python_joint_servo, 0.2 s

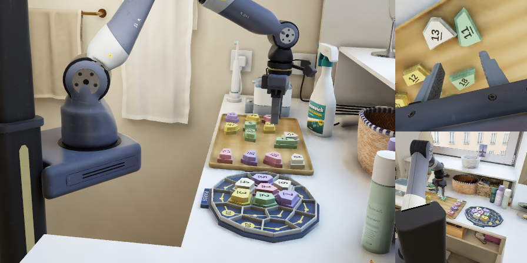R joints 40 40 76 -1 63 24, 445 -323 83, 0 -1 -100, -89 -45 0, 55. Torso joints 480. Base. Camera -629 -1000 414, 71 64 -29, 68 -74 4
arm.servo_j([0.695, 0.703, 1.326, -0.009, 1.106, 0.413])
arm.gripper.move(0.055)
torso.move(0.480)
base.move(0.000, 0.000, 0.000)

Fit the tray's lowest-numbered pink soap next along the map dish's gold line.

arm.servo_j([0.596, 0.739, 1.273, 0.000, 1.122, 0.447])
